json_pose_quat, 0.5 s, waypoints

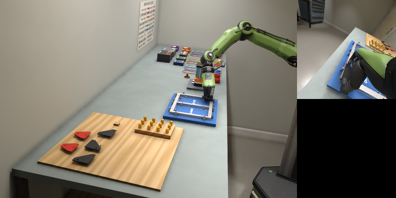R 524 -461 34, -6 16 -99, 92 40 0, 33, tips 15 14 110, 15 80 111, 6 45 65, -10 43 57. Base. Camera 1959 99 592, -78 -52 -36, -57 82 7
{"arm": {"position": [0.524, -0.461, 0.034], "rotation": [0.070, -0.546, -0.833, -0.048], "gripper": 0.033, "thumb": [0.015, 0.014, 0.110], "index": [0.015, 0.080, 0.111], "middle": [0.006, 0.045, 0.065], "ring": [-0.010, 0.043, 0.057]}, "base": [0.000, 0.000, 0.000]}

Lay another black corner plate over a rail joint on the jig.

{"arm": {"position": [0.524, -0.460, 0.050], "rotation": [0.081, -0.541, -0.835, -0.058], "gripper": 0.037, "thumb": [0.015, 0.011, 0.113], "index": [0.015, 0.083, 0.115], "middle": [0.006, 0.044, 0.070], "ring": [-0.010, 0.042, 0.062]}, "base": [0.000, 0.000, -0.001]}
